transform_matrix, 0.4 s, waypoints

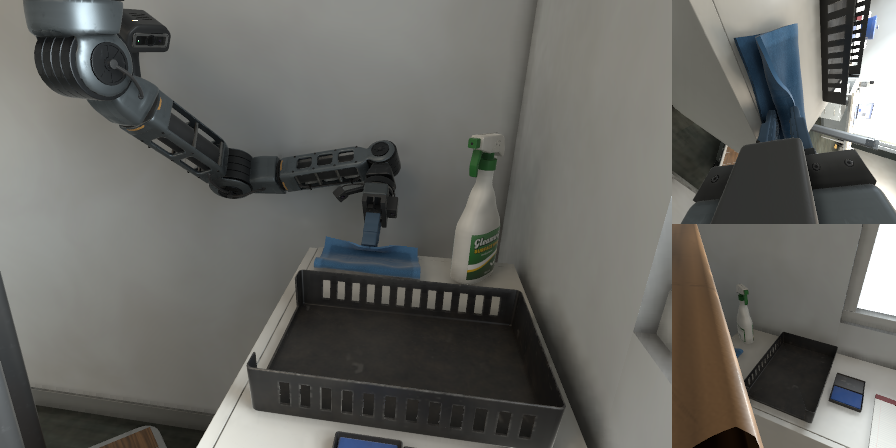R 733 -255 29, -59 -55 -60, -44 -40 80, 20. Camera 167 -933 410, 54 76 -36, 82 -57 2
matrix: 0.680 -0.439 -0.587 0.733 -0.733 -0.404 -0.547 -0.255 0.003 0.802 -0.597 0.029; gripper: 0.020

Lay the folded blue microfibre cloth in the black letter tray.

matrix: 0.679 -0.493 -0.543 0.746 -0.734 -0.450 -0.509 -0.242 0.006 0.744 -0.668 0.051; gripper: 0.023
